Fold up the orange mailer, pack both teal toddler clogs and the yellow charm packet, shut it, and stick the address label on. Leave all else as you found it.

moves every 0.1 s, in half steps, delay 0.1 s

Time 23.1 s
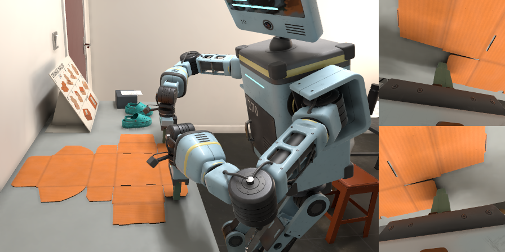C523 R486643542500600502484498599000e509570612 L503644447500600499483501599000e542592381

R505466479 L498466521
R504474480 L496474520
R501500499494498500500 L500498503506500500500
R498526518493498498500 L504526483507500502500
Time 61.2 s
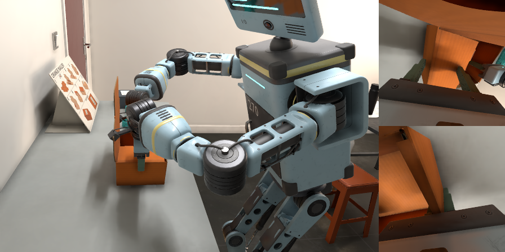C523 R468645520515599502483500599009e494565583 L471628472497594535484465592070e525583399

L523550492471502480487
L526552487471504480500
L525546488474504481488
L516538488478504485500
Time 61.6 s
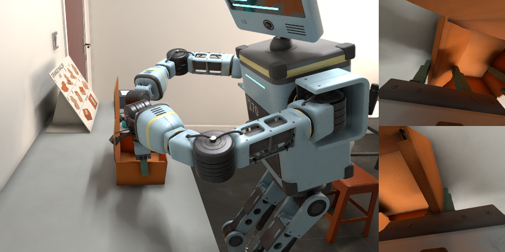C523 R468645520515599502483500599009e494565583 L476638470511599513483489598047e521583407

L510528488483502491480
L505514487
L500504489499500499469
L502502487
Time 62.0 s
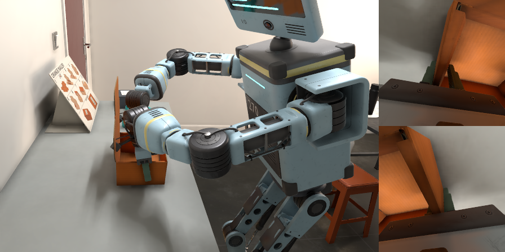C523 R468645520515599502483500599009e494565583 L478642468516599504484499599028e521584409

L502500487496500498500
L500500492
L499502496494500497490
L499508499
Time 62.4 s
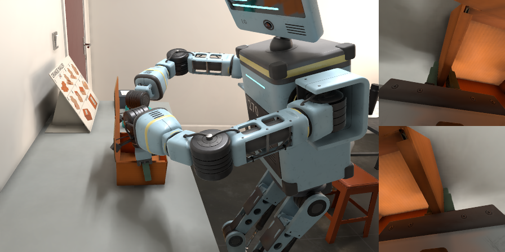C523 R468645520515599502483500599009e494565583 L478641466517599504484499599014e521584408

L500516500499500499495
L500526500
L500536500499500499495
L500544500
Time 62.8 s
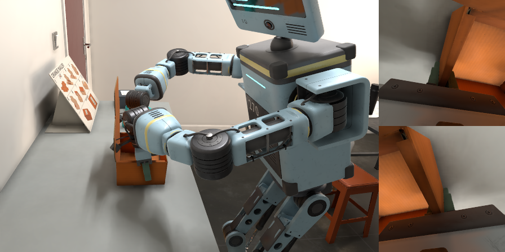C523 R468645520515599502483500599009e494565583 L478642466517598503484499599013e521584409

L499542501
L500536503
L501536501
L501536501
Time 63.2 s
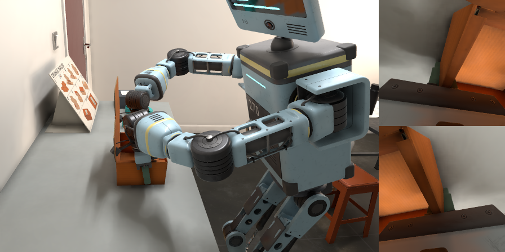C523 R469645520516599503483500599009e494565583 L478645466516599503484500599011e521585409

hold
hold
L503514503e497500503
L503494503500498494523e496490501
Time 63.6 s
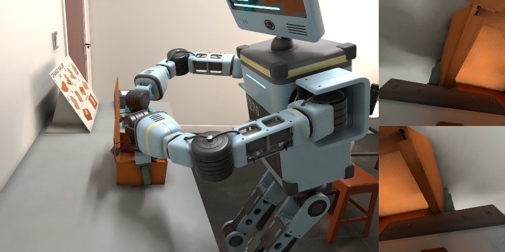C523 R469645520516599503483500599009e494565583 L478645466515599503484500599011e521585408

L503488506
L501486510
hold
hold
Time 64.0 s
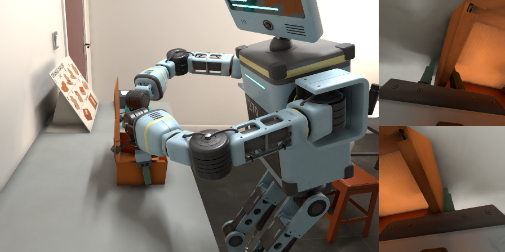C523 R469645520516599502483500599009e494565583 L478643467517599503484500599034e521584409

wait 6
L500502500
hold
hold
L501500499500502500488
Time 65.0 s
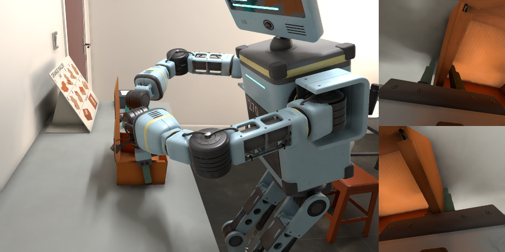C523 R469645520516599503483500599009e494565583 L478643467517598503483500599034e521583409

L503498497500502500466
L502496496
L499496496
L499498501
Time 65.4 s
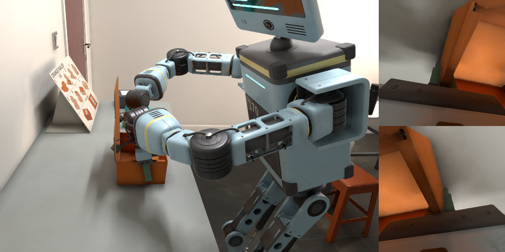C523 R468645520516599502483500599009e494565584 L479642466517598503484500599009e521583408

L499500501500500500497
L499506501
L499512501
L499520501
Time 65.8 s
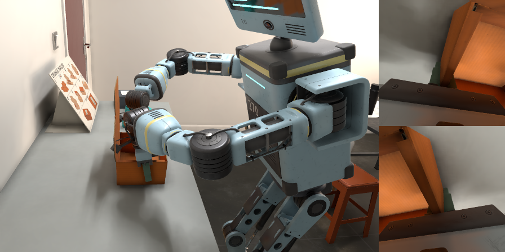C523 R468645520515599503483500599009e494565583 L479642466517598503484500599009e521583408

L499530501
L499538501500500500508
L501544501
L501532501
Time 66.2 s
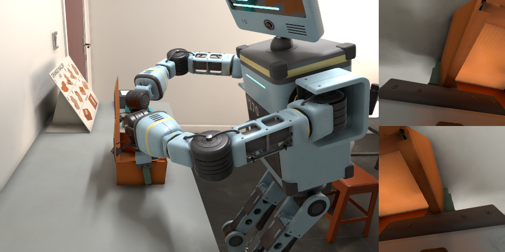C523 R468645520516599503483500599009e494565583 L478645466515599503484500599010e522585408

L504534502
hold
hold
hold
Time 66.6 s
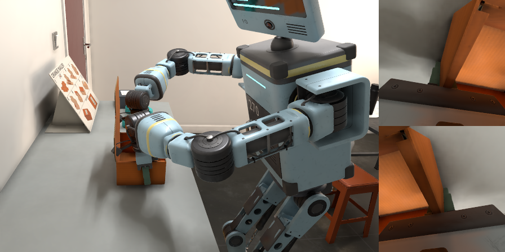C523 R468645520516599503483500599009e494565583 L478645466513599502484500599010e522585408

hold
hold
R503500497499502496516 L506512503500500492516
R504488496 L506490503
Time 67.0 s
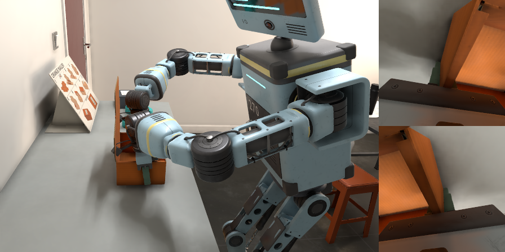C523 R469645520516599502483500599016e494565583 L478645466514599502484500599013e521585408

R503458497e500472503 L506456503
R501424499 L501424501502500496500
R503412500 L501412501e492454494
R503418503 L503416497e492454494
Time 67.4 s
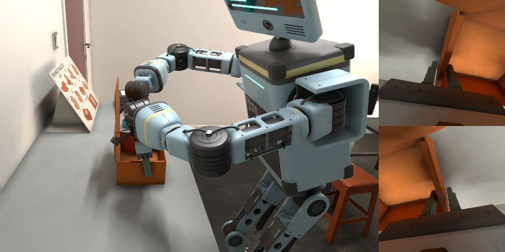C523 R469630520517599502484501599025e494557585 L478631466516599503484500599026e520578407

R502420514 L508418485e499458482
R504422531500498500520 L515422470500498500506
R503446560500494503500 L524446440
R498476586500490503536 L523476413499498501513
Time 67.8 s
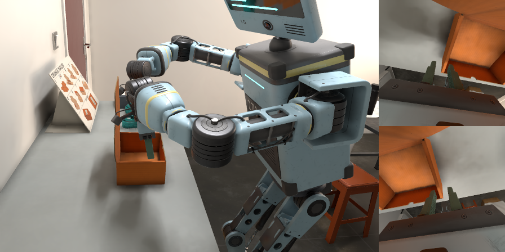C523 R470614528515599502482501598043e498550593 L482615459516599503484500599032e522571399

R490494599498488504500e537494572 L514494400499496501500
R483498600498488504526 L500498400500496503510
R476504598498488504500 L480502402500496503500
R468510595497486506500 L461506408497496503510
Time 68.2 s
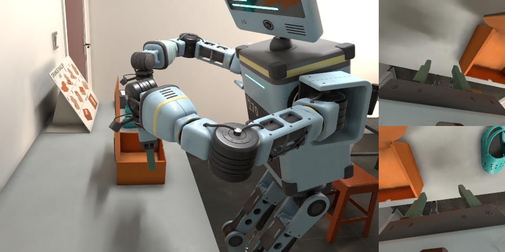C523 R466613549512599502473501596084e506550609 L481614437513599503481500598052e531570385

R461512593498484507500 L447506413497496503500
R461512585498484507500e530506535 L441506415498496504506e503488494
R477508551500490506500 L441508415498496504500e499486501
L441508415498494504500
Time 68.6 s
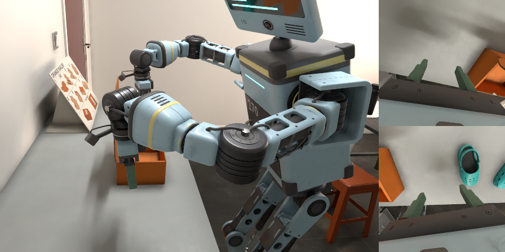C523 R459615566507600501463501593084e512552617 L469615418511599502478500597069e532568384

R500502500 L440508417498494504500
L442510423498496504500
L465506453
R500500500
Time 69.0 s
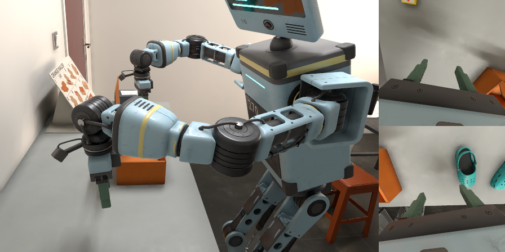C523 R459616566506600502463501593084e512552617 L458616402508600502474500597069e529567388

L500500500
L500500500499500501500
hold
hold
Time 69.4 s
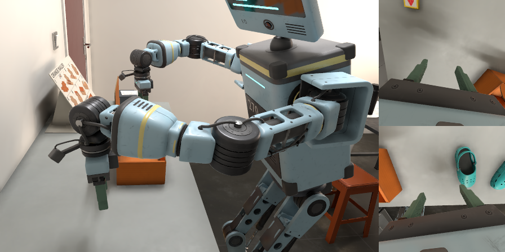C523 R459615566506600502463501593084e512552617 L457616402508600501475501597069e529566388

L500500503
R499502499 L500500503
hold
hold
hold
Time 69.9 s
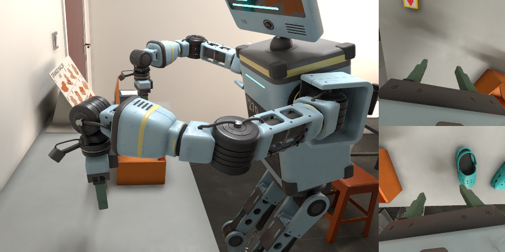C523 R459616566506600502463501593084e512552616 L457616402507600501475501597069e529566388

hold
R497500497 L502500496 B500500498
R496500493500498500500 L505500493500498500500 B500500496
R495502491 L507502490 B499500495
R492502488500498500500 L508502488500496500500 B499501493
R491500484500496500500 L511500485 B499501491
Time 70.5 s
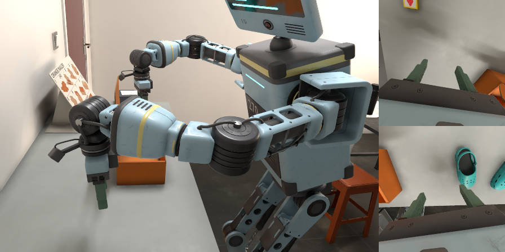C523 R459616566506600502463501593084e513552616 L457616402507600501475501597069e529567387

R490500480500496500500 L512500481500496500500 B499501490
R487500480500496500500 L514502477500494500500 B499501489
R484500477500494500500 L517500477500494500500 B499501487
R483500472500494500500 L518500475500494500500 B499501485
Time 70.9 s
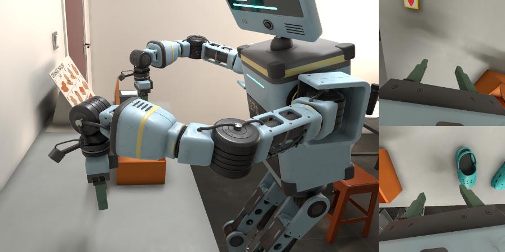C523 R459616566506600502463501593084e514552614 L457616402507600501474500597069e528567385

R481500471500494500500 L518500472500494500500 B498501483
R480500469500492500500 L520500468500494500500 B498502482
R480500467500492500500 L523500468500492500500 B498502482
R480500464500492500500 L524500464500492500500e524492470 B498502481
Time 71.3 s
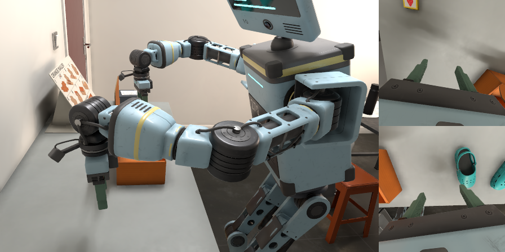C523 R459616566507600502462501593084e516552612 L457616402507600501474501597069e528568382

R479502462500492500500 L524500461500492500500e527494470 B498502479
R476500462500492500500 L524498461500492500500e527500470 B498502478
R475498461499492501500 L527500461500492500500e527500470 B498501478
R476502459500490500500 L527502461500490500500 B498502478
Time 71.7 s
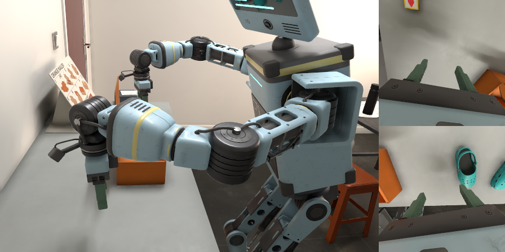C523 R459616566507600502463501593084e518553609 L457616402507600501475500597069e527567379

R473498459500490500500 L526498460500490500500 B498502477
R474502456500490500500e474498456 L529502457501490499500 B497502476
R472500458500490500500e476496457 L529500457500490500500 B497502476
R475498458500490500500 L529500457500492500500 B498502476
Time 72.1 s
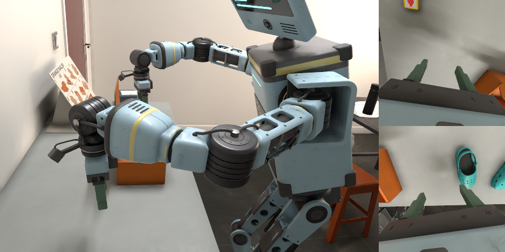C523 R459616566507600502462501593084e521552604 L457616402507600502474500597069e526567376

R475498458499492501500 L527500459500492500500 B498502476
R473504459500492500500 L526502460500490500500 B498502477
R473502459501490501500 L526498460500490500500 B498502477
R475498458501490501500 L527498459500490500500 B498502477
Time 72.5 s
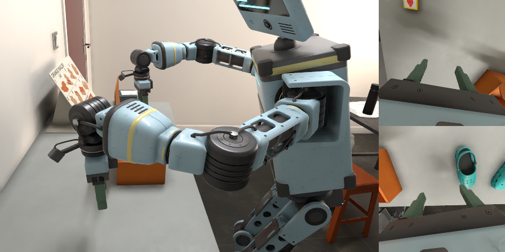C523 R459616566507600501463501593084e524553598 L457616402507600502474500597069e525567374

R478500461500492500500 L527500461500492500500 B498502478
R477500464500492500500 L526500463499492499500 B498502479
R477500464500492500500 L524500464499492499500 B498502479
R479500465500492500500 L523500466500492500500 B498502480
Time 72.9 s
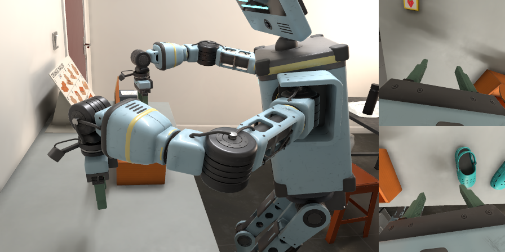C523 R459616567507600502463501593084e527555593 L457616402507600501474501597069e524566372

R479500468500492500500 L521500467500492500500 B498501482
R480500469501494501500 L521500470500494500500 B498501483
R483500472501494501500 L519500474500494500500 B498501484
R484500474500494500500 L515500475500494500500 B498502485
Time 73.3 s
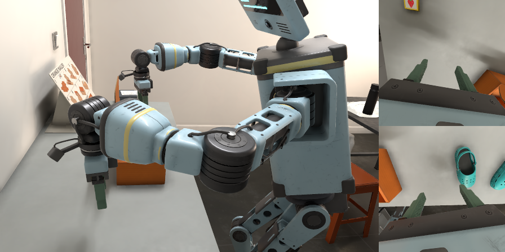C523 R459616567507600502463501593084e529556587 L457616403507600501475501597069e524566371

R484500477499494501500e489498467 L514500477500494500500 B499502487
R487500480500496500500 L514500479 B499501488
R488500484500496500500 L511500482500496500500 B499500490
R492502486 L509500486 B499500491
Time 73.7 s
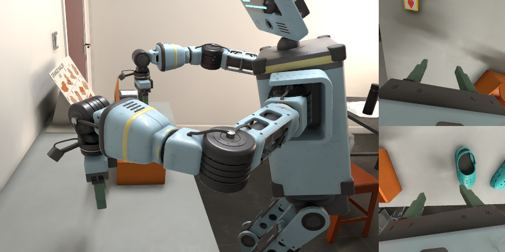C523 R459616567507600502463501593084e531556582 L457616403507600501475500597069e523565371

R493500490500498500500 L509500489500498500500 B499501493
R495500491500498500500 L506500492500498500500 B500501495
R496500493 L503502492 B500500497
R496500498
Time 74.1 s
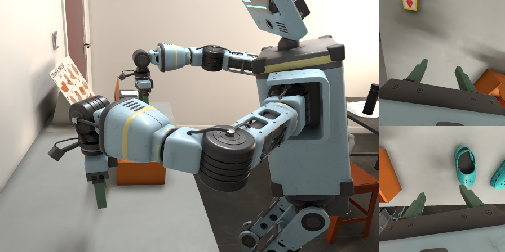C523 R459616567507600501463501593084e531557580 L457616403507600501475500597069e523565370

hold
L501498501
hold
hold
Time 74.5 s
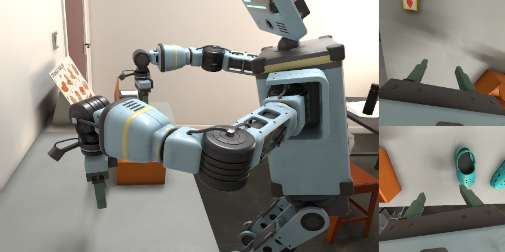C523 R459616567507600501463501593084e531557579 L457616403507600501475500597069e523564370

hold
L485504478500498503500
L468508453498498507500
L455510433497496508500
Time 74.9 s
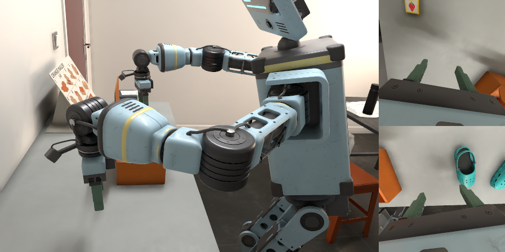C523 R459616567507600501463501593084e531557579 L454617398505600501474500597069e523565370

L445512423497496511500
L443514417495496513500
L441514415495494513500
L441514415497494514500
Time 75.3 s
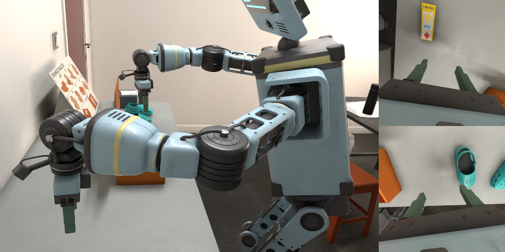C523 R459616567507600501463501593084e531557579 L441619380496600498470501595069e519566373

L444520418497496514500
L449538427497496511500
L460556442497496508500
L476562468497498506500
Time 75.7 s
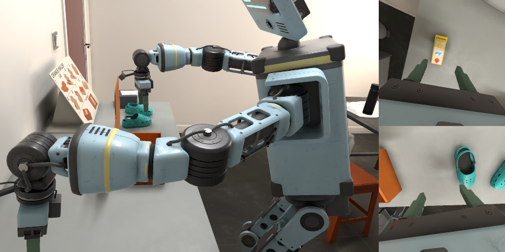C523 R459616567507600501463501593084e531557579 L430627364488599496467499594069e512570381

L491558490
L499536499
hold
hold
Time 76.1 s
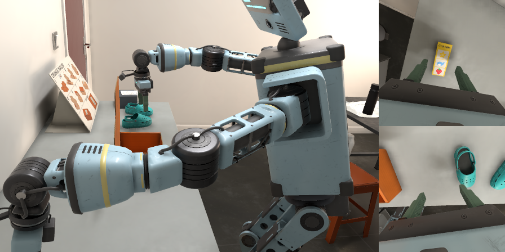C523 R459616567507600501463501593084e531557579 L429635363487599496467500594069e510573383

hold
L497538497500498500500
L496570496500496500500
L496560498
